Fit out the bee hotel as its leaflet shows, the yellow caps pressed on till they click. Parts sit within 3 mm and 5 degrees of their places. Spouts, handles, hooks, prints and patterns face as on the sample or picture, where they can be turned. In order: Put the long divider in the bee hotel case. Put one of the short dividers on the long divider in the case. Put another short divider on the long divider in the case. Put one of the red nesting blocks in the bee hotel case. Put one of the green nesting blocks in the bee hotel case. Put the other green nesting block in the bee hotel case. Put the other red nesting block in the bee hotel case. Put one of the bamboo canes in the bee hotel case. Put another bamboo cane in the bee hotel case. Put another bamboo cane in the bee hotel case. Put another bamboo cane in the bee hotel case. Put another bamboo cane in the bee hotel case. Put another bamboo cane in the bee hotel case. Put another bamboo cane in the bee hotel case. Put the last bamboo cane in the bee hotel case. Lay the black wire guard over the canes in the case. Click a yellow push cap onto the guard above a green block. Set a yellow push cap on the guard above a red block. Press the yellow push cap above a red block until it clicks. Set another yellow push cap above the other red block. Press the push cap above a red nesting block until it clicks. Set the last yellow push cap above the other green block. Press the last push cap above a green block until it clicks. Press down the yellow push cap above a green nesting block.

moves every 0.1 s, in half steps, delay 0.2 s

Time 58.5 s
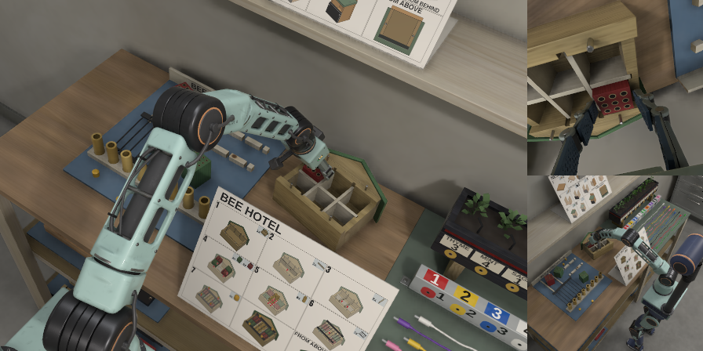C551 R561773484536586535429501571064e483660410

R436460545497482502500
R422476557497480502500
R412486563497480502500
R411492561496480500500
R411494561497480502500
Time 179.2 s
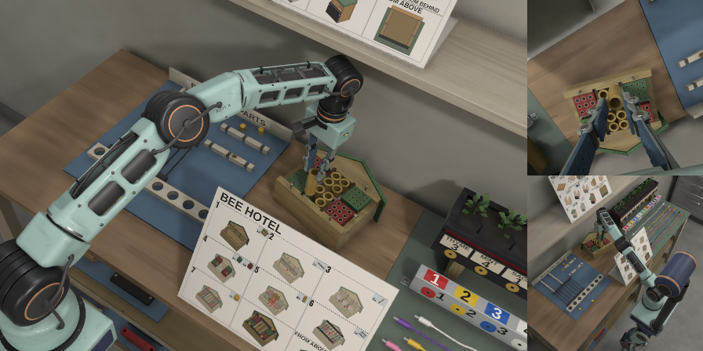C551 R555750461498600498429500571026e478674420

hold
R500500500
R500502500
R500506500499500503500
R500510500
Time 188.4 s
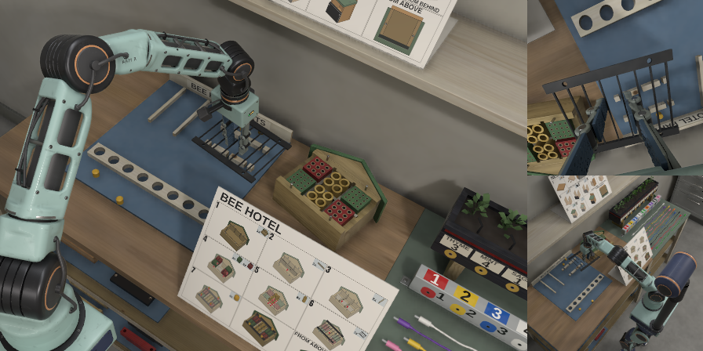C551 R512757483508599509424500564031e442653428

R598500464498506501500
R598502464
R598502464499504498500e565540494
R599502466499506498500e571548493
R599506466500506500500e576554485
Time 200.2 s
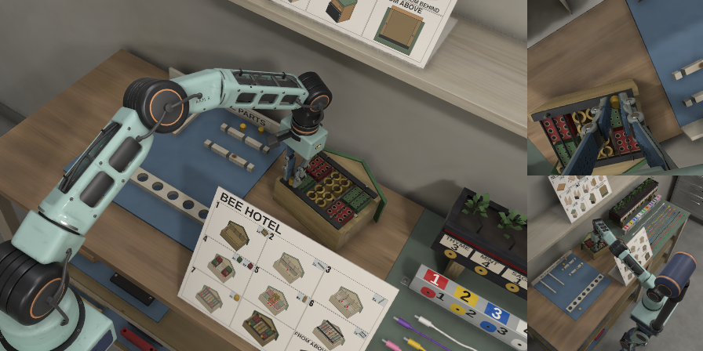C551 R543766467500600499429500571017e468672428

R500520500
R500520500
R499524498
R497528499
R497528499
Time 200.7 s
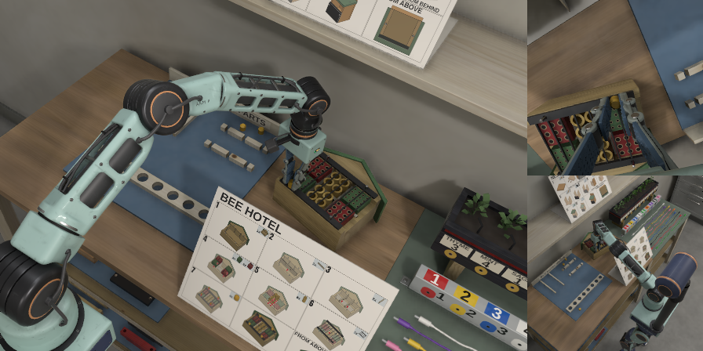C551 R543769467501600500429500571017e468673428

hold
hold
hold
R500510500
R500502500498500501510
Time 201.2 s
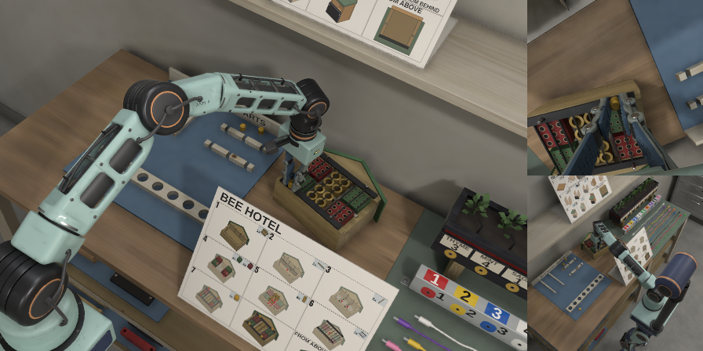C551 R543770467501600500429500571017e468674428

R500500500500500500506
hold
hold
R500498500
R500488500
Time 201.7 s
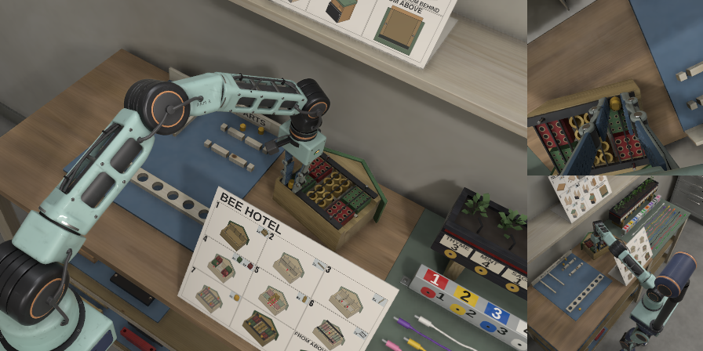C551 R543770467500600500429500571023e468673428

R500478500
R498474501
R498476501498500501500
R500484500
hold
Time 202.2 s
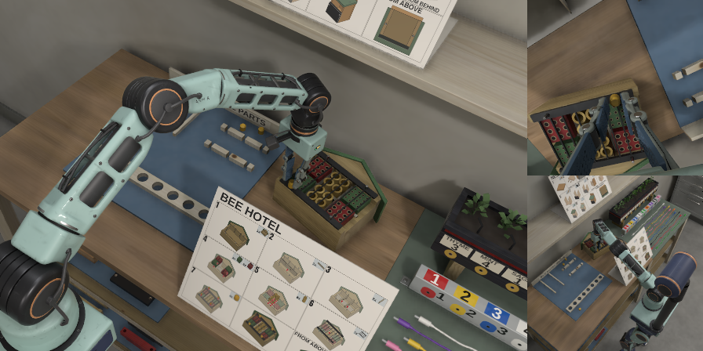C551 R543765467500600500429500571023e468671427

hold
R500500500500500500477
hold
hold
hold
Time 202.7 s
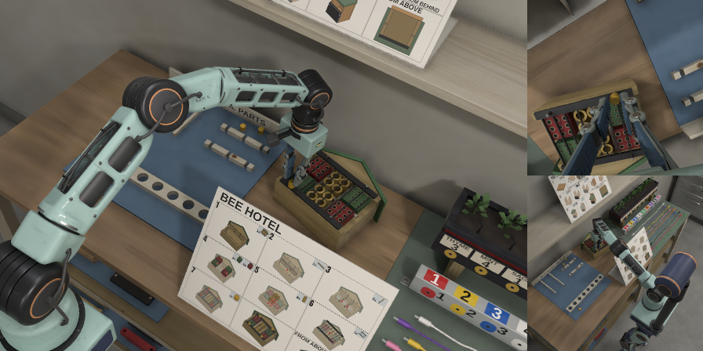C551 R543764467500600499429501571010e468671427

R501502502
R501506502
R500512500
R499516498
R499518498
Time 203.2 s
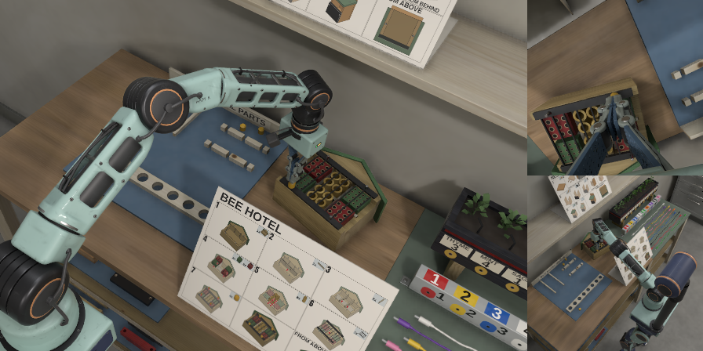C551 R543765467500600499429501571000e468671427

R500524500
R498536501
R497548499
R497556499
R497558499
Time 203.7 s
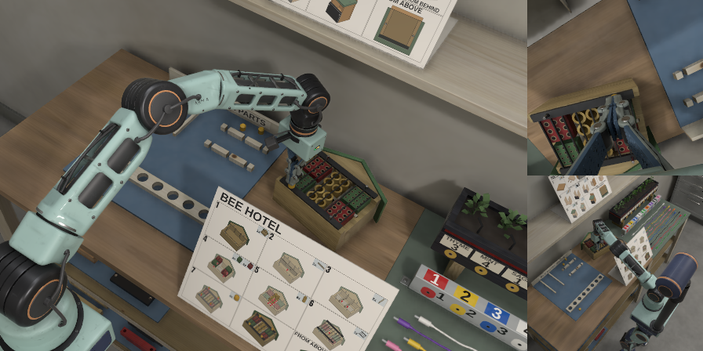C551 R543767467502600500429501571000e468672428

hold
hold
R500544500
R500526500
R500504500
R494482502499500503524e491492501
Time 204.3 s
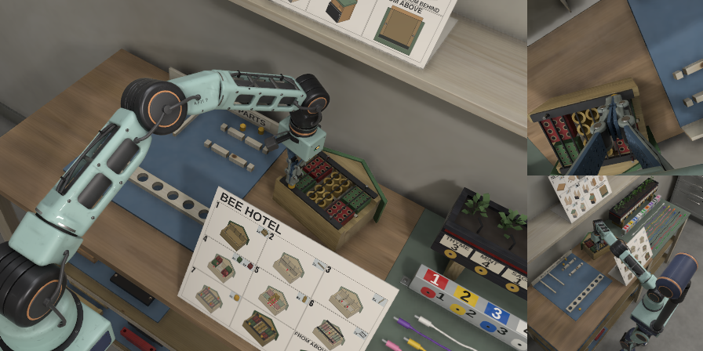C551 R543766467501600500429501571000e468672427

R468466506
R437462509
R412474511
R401488512
R394494515
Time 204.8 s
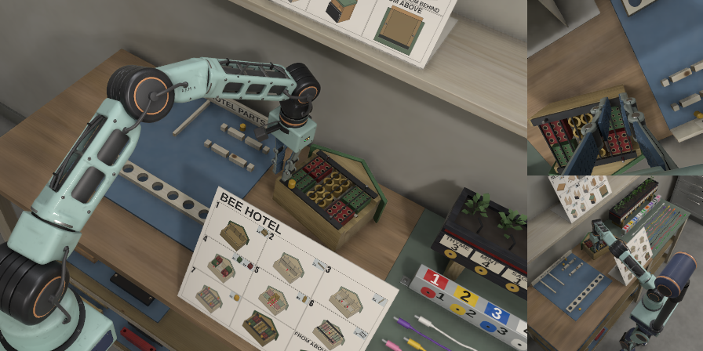C551 R531760469500600500429500571030e458662428

R394496515
R391498514e422464500
R395498514
R395500514
R395500514
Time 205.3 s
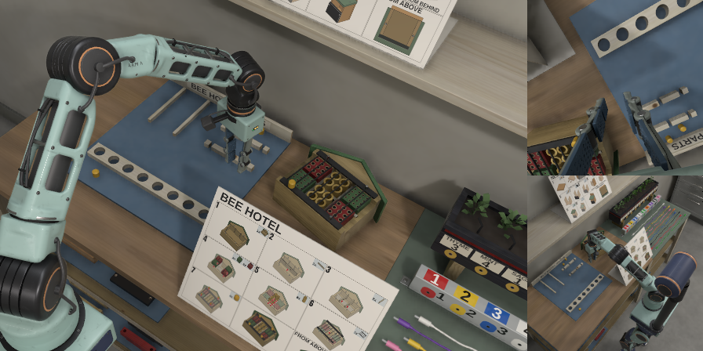C551 R501759473500600500429500571030e436650427

R391500514
R391500514
R395500514
R395500514498502501500e439488486
R393500513e439492486
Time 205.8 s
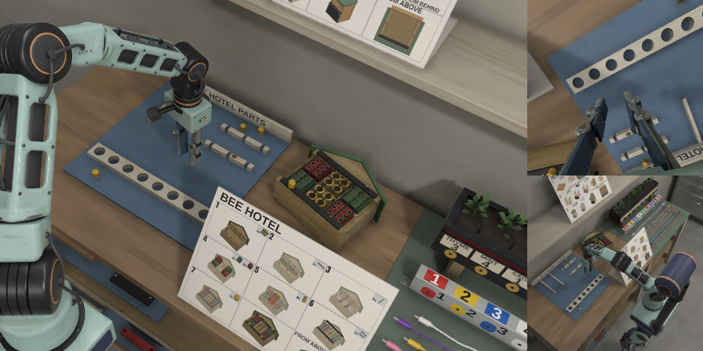C551 R472759477500600500429500571030e420643422

R395500514e445492485
R393504513e448494485
R395510514e451500486
R394518515e453506489
R398526515e455510496
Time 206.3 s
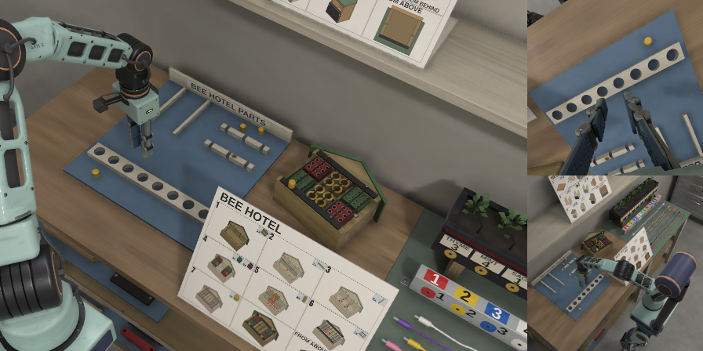C551 R443760481500600499430501571030e404642418

R406540512e455518504
R415554511
R433572509
R457582506
R478570502
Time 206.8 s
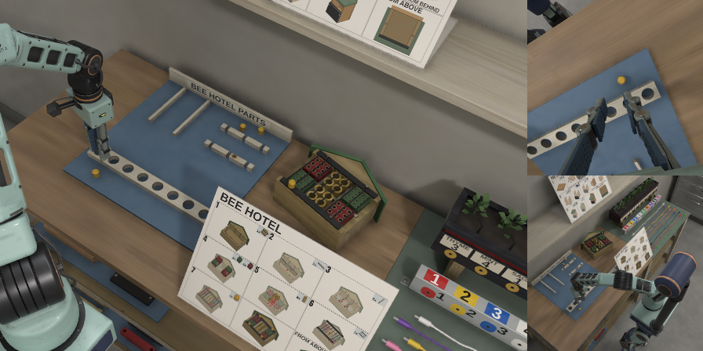C551 R419772484501600499430501571030e392648420

R494546502
R502522499
R502506499
hold
hold
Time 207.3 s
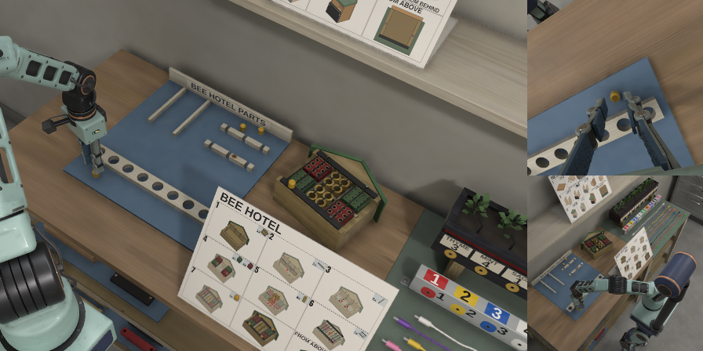C551 R416783484500600499430501571030e391654425

R500506500
R500514500
R500522500
R500528500
R500526500
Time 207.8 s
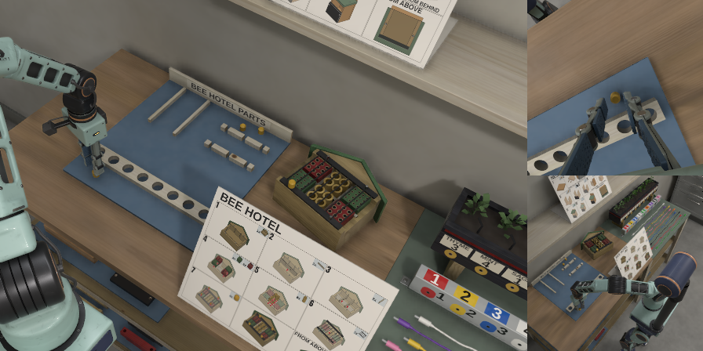C551 R416786484500600499430501571030e392655426

R500518500
hold
hold
R500500500500500500470
hold
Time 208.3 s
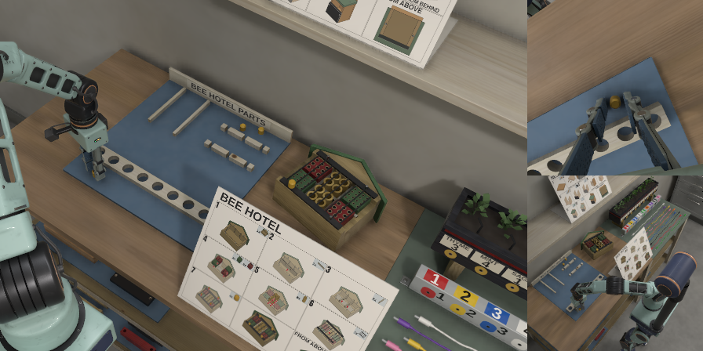C551 R416790484500600499430500571030e392657428

hold
hold
hold
hold
hold
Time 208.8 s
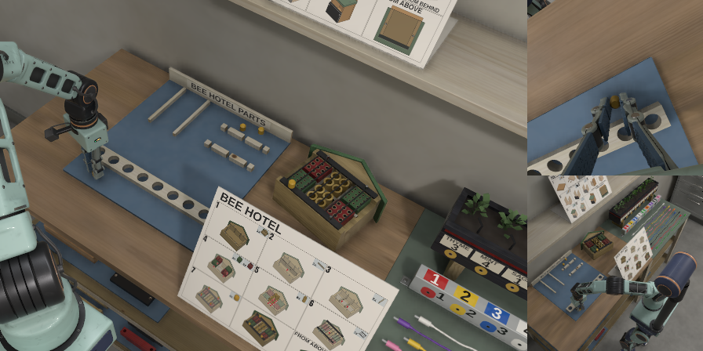C551 R416790484500600499430501571017e392657428

hold
R500482500
R502462499e494480483
R510432496e497464469
R520412494e507454462
R540406492
R559412484
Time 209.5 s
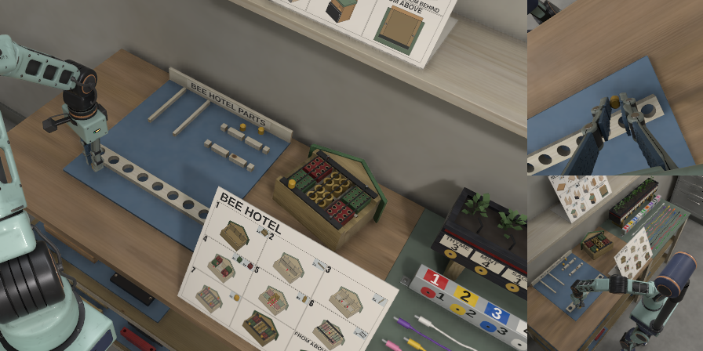C551 R418777484500600500430500571017e392650422

R579430479
R591446476
R600464475
R603478473e542488499
R608488472e544496506
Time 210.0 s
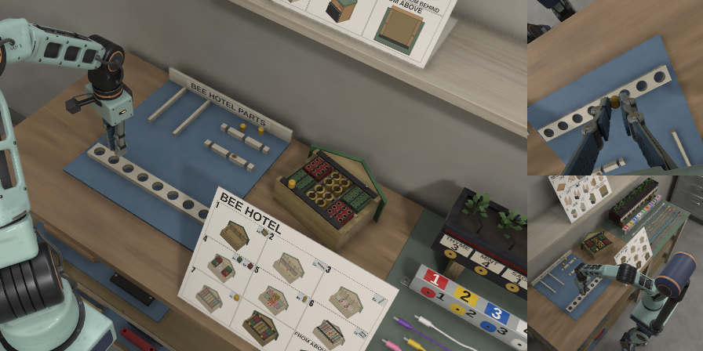C551 R440759478500600500430500571017e403639415

R608496472e547500511
R608498472e550504511
R605500472e551506513
R607500471e553508514
R608500472e556510514
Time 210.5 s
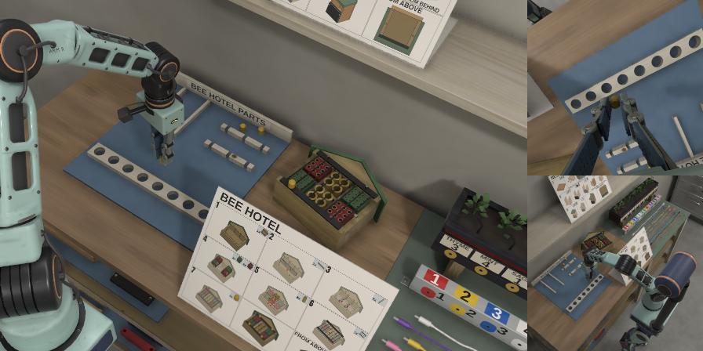C551 R469757470499600499430500571017e417640418

R610502471e558514513
R606502473e558518513
R608500472e560520512
R607500471e563522510
R607500471e565526509
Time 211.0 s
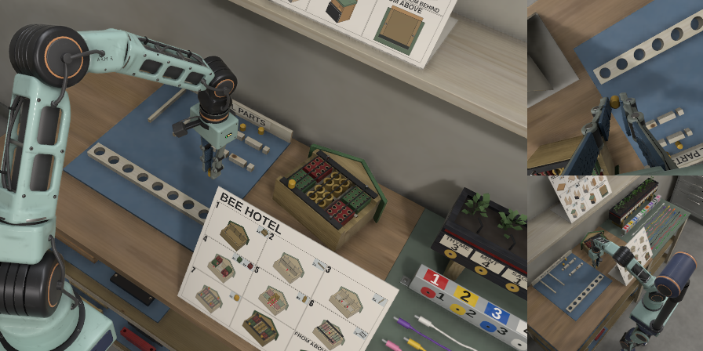C551 R498757462499600499430500571017e434644422

R608500472
R606502473
R607502471
R608500470502498499500
R605502472
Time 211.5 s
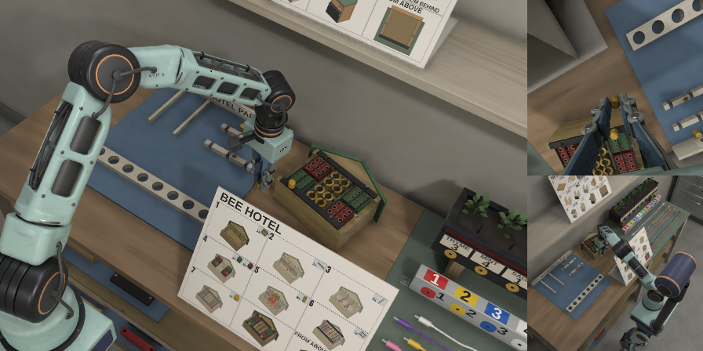C551 R528757454499600499430501571017e454653423

R608504472501500497500e577552491
R608508472e577560487
R603512473e579564479
R594518474e577568473
R565524483
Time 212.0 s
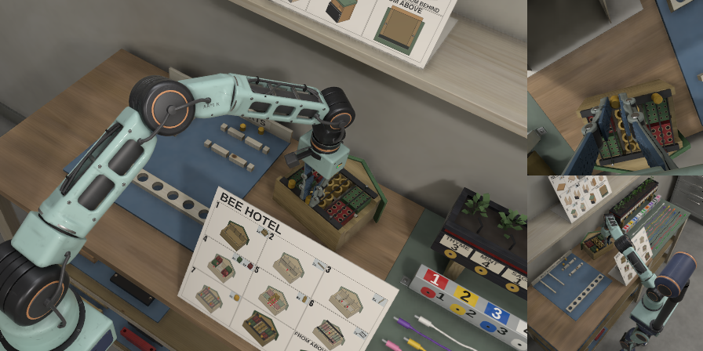C551 R557759446499600499429501571017e476669419

R532528494
R510516501
hold
hold
R497504499
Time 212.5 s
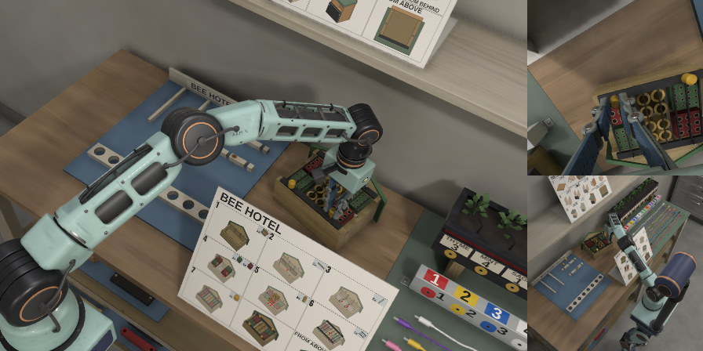C551 R566764444500600499429501571017e484677416

R500510500
R500512500
R500512500
R500514500
R500518500
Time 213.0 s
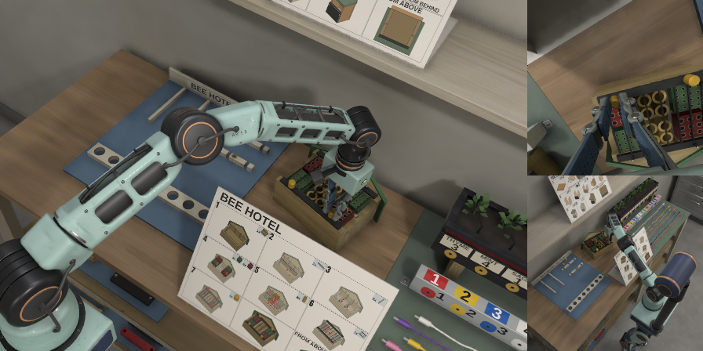C551 R566766443500600499429501571017e484678416

R500522500
R500520500
hold
R498518501
hold
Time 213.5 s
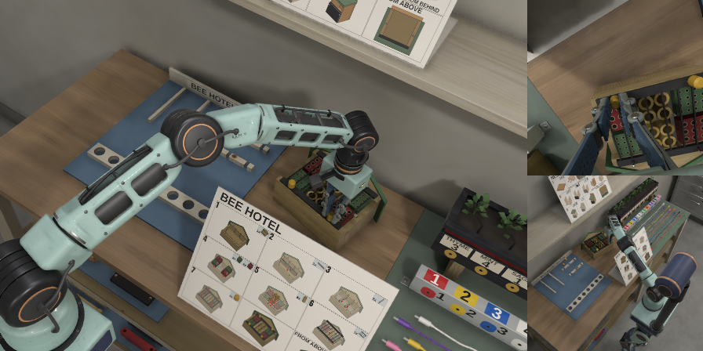C551 R566769443501600499429501571017e485679416

hold
R500510500
R500502500500500500510
R500500500500500500506
hold
hold
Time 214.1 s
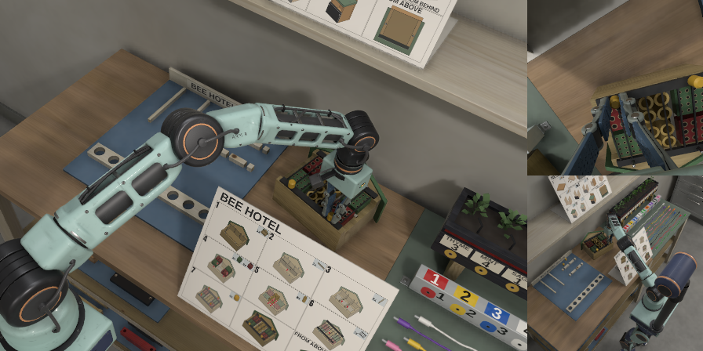C551 R566769443501600499429501571023e484678416

hold
R500492500
R500482500
R500478500
R499480498
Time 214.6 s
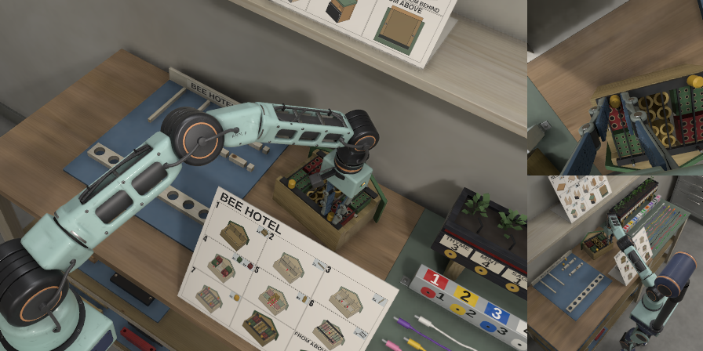C551 R566767443501600499429501571023e484677416

R500488500501500502500
hold
hold
R498500501500500500477
hold
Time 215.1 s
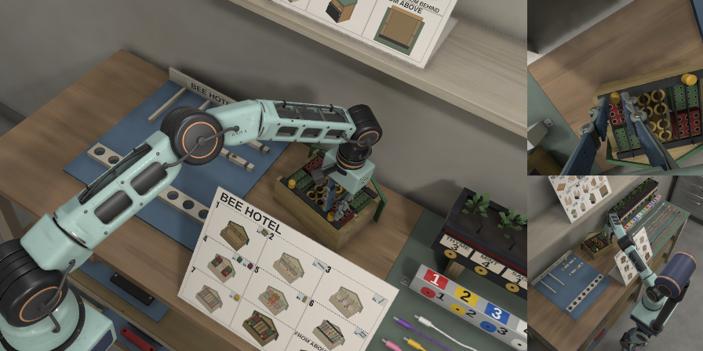C551 R566764443500600500429500571023e484676415

R500500500
hold
hold
hold
R500502500
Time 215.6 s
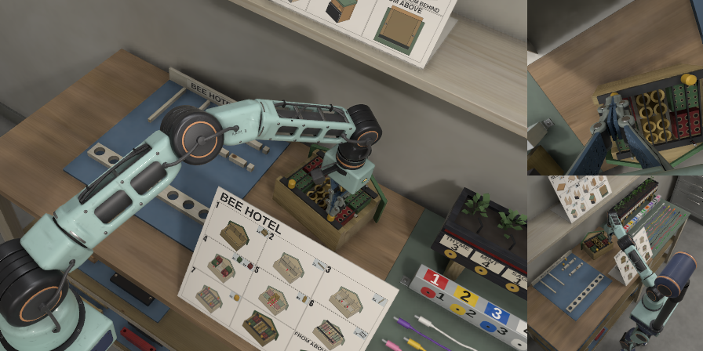C551 R566764443500600500429500571000e484676415

R500506500
R500512500
R500516500
R500518500
R499524498
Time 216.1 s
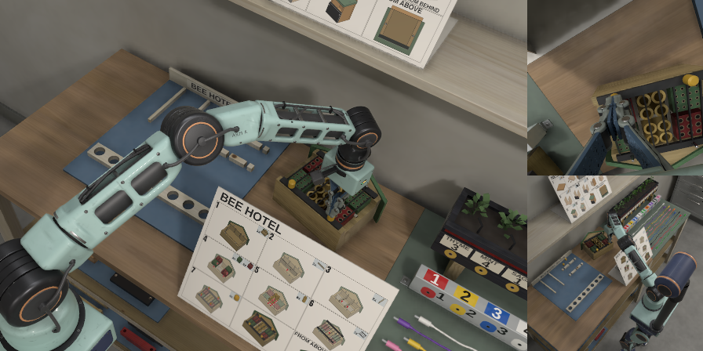C551 R566766443500600500429500571000e484677416

R497536499
R497548499
R497556499
R499558498
hold
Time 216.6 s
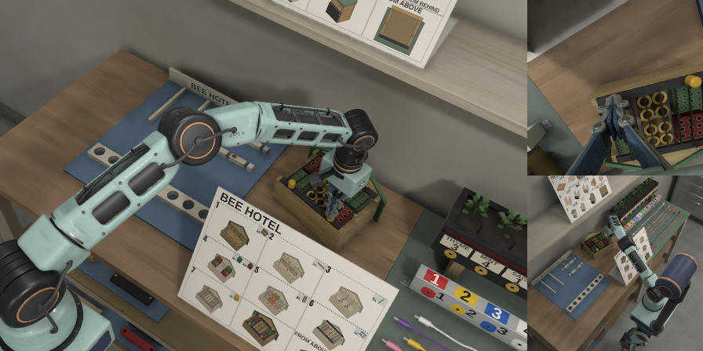C551 R566767443502600501429501571000e484677416

hold
R499542498
R500526500
R500502500
R498480504498500501524
R485464526502498499500e480482513
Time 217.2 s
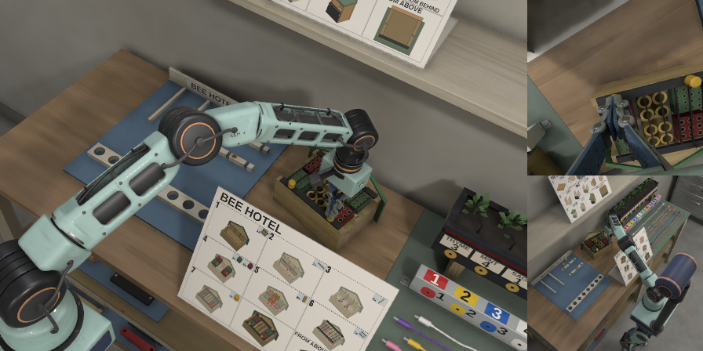C551 R566767443501600500429500571000e484677416

R468462554505496497500
R454476576506496494500
R447486588507496493500
R443492593507496493500
R443496593507496493500
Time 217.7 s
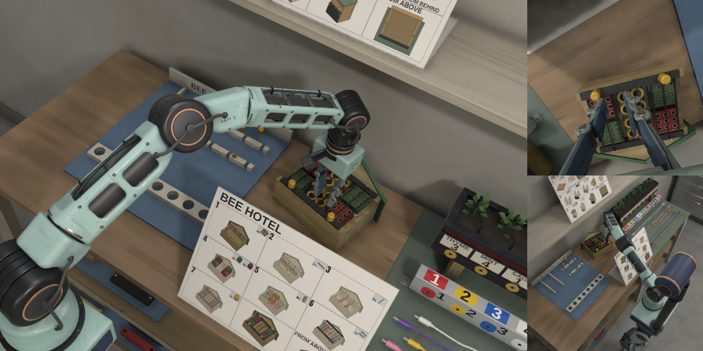C551 R558760456503600503428500569030e475671421

R444500592508496495500
R444498592510496494500
R446500591509496492500e454500529
R443500593509494492500e455506530
R444500592508494495500e462510526
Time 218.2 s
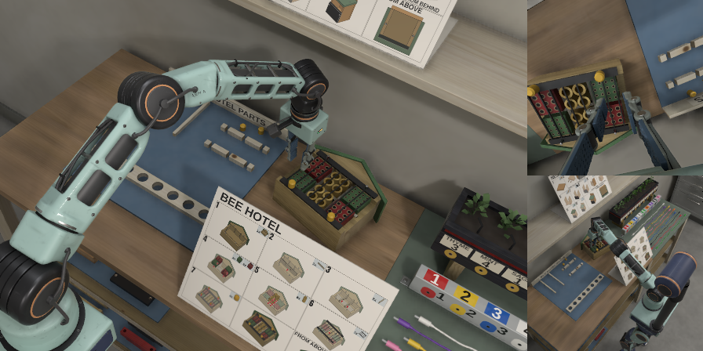C551 R543759482510599511425500566030e462668429

R446500591508496495500
R445504589507496493500
R444510592509496492500
R444516592510496494500
R448526587508494495500
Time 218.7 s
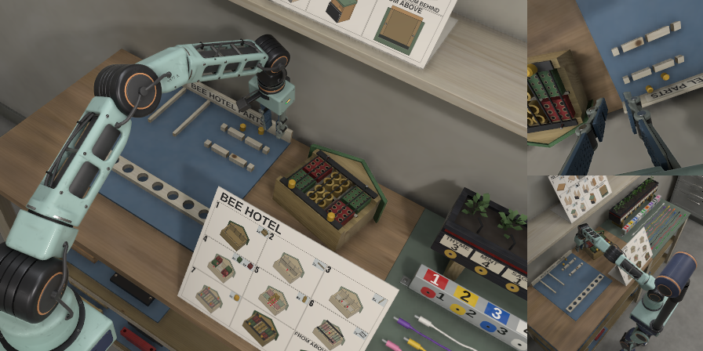C551 R528759507516597519422500563030e452673437

R449540584510494494500
R454556574509496492500
R465574557509496492500
R480582539508496495500
R491570520507496496500
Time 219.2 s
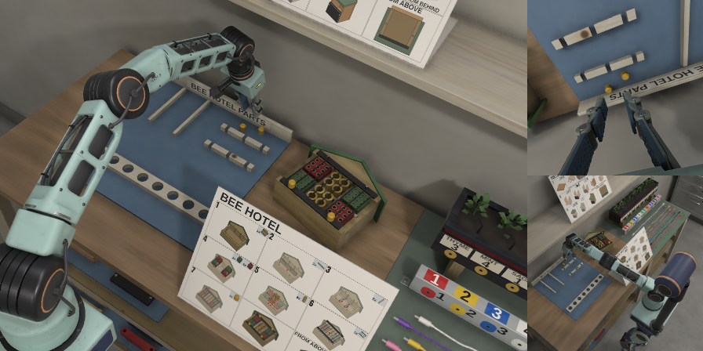C551 R514770529521594527419501559030e447685443

R497546507
R499522498
hold
hold
R500500500
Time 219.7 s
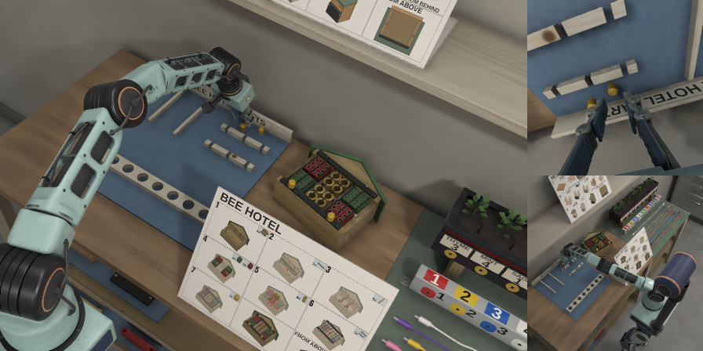C551 R512784533523592531418501557030e446691445

R500502500
R500506500
R500512500502500499500
R500522500
R500528500e496520505
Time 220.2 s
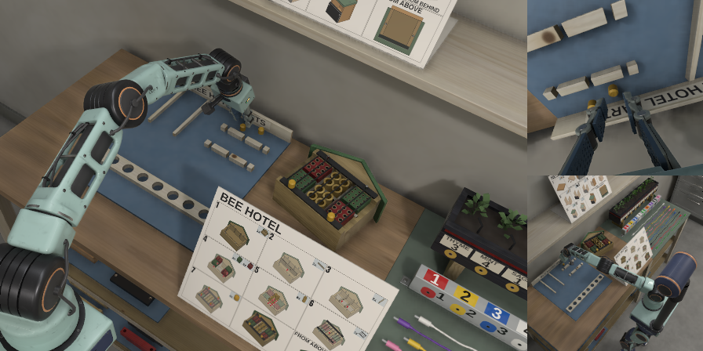C551 R512784533523592531418501557030e446691445

R500526500
R498516501
R498508501
R500502500
hold
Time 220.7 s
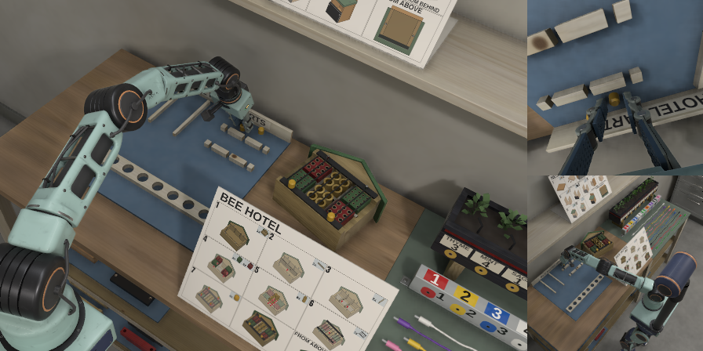C551 R512790533523592532418501557030e446695445

R500498500500500500470
hold
hold
hold
hold
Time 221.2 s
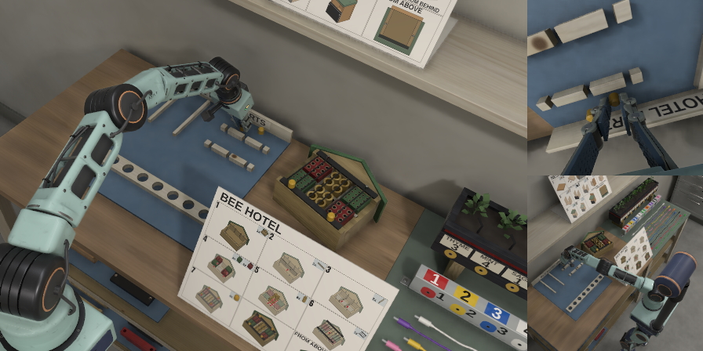C551 R512790533523592532418501557017e446695445

hold
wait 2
R500484500
R502462499500502500500
R506430494500504500500
R516408488500504500500
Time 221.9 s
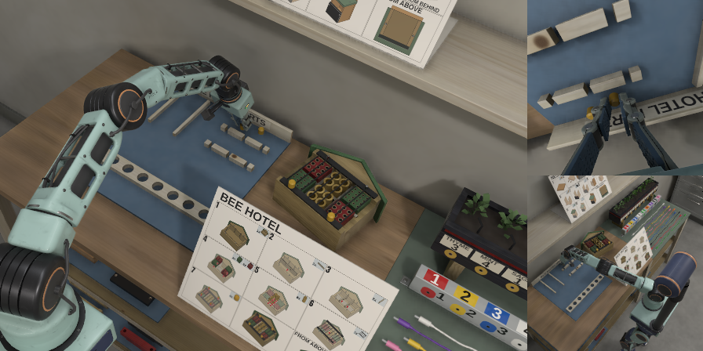C551 R512786533523592532418501558017e445692445

R532402475498506501500
R548412463498506501500
R563426453500506500500
R574446444500506500500
R585466439500506500500
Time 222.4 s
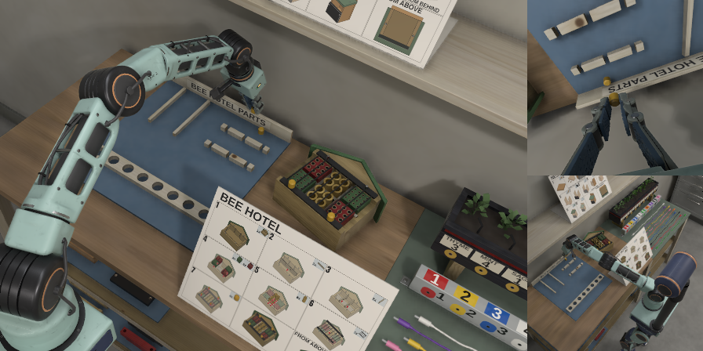C551 R522763525525592530422501562017e448677440

R590480436500506500500e543490478
R589492435500508500500e544498479
R588498433500508500500e548504479
R589502435500506500500
R591508434499506498500
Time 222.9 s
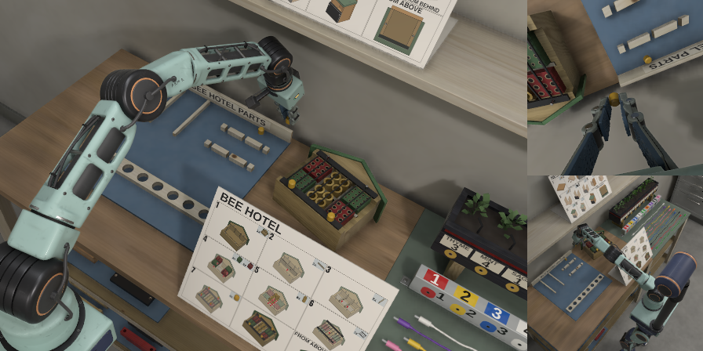C551 R545757508526592529426500567017e460674434

R587514436499506498500
R579520441500506500500
R553524460500504500500
R528528480
R508518497
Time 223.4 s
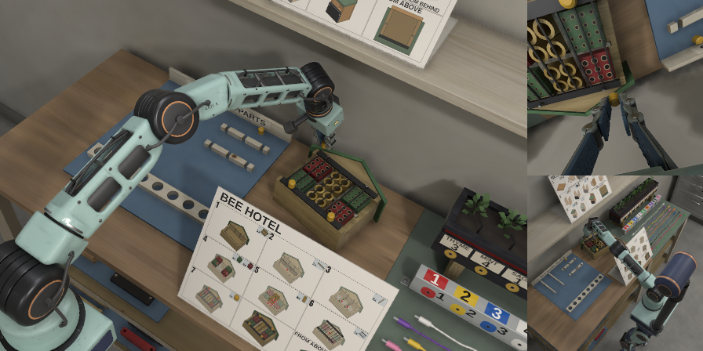C551 R566762492527592527429500570017e474680427

hold
R499500498
hold
hold
R500504500
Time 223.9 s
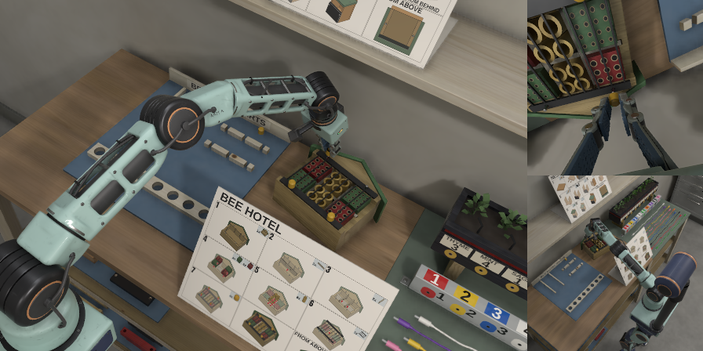C551 R567764491528592527429501571017e475681427

R500508500502502499500
R500512500
R498512501
R500516500
R500518500
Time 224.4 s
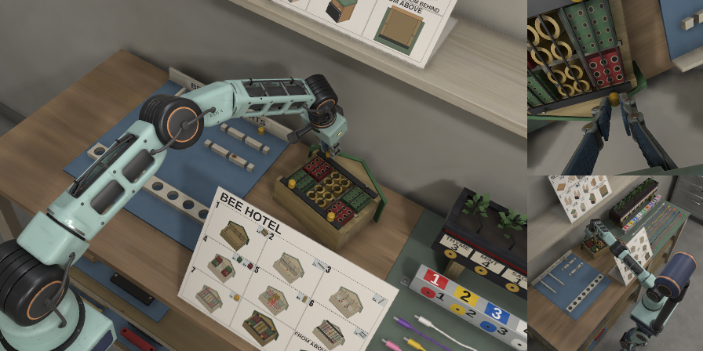C551 R567766491529592527430501571017e474681427

R499520498
R499520498
R499518498
hold
hold
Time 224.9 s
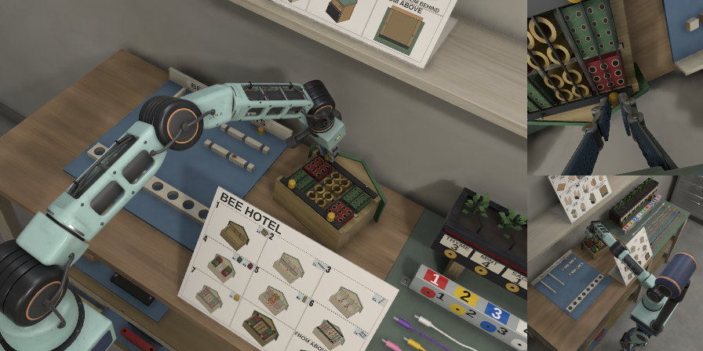C551 R567769491529591528430501571016e474682427

R499510498
R499502498499500503510
R500502500499500503506
R500498500
hold
R498496501
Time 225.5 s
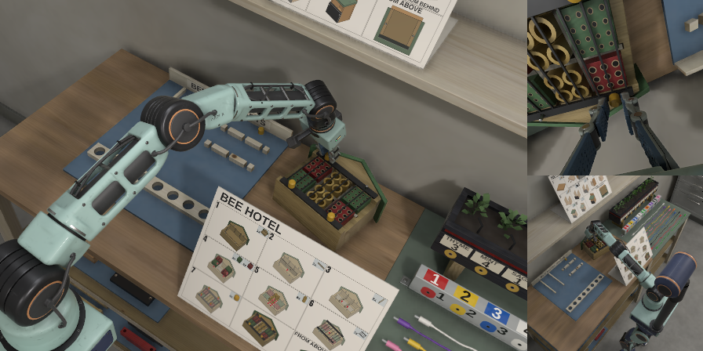C551 R567769491528592528430500571023e475682427

R501490502
R502480503
R506476506498500501500
R509478506
R508490505
